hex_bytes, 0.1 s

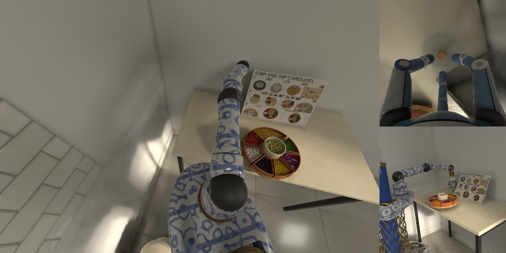R 298 701 732, 3 100 8, 97 -5 25, 40, tips 0 -28 146, 24 14 147, -24 14 147. Base. Camera 776, 0 82 57, 100 0 0

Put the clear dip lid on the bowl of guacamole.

7FA7F7874800800800B78800800800800800800800800800800800800
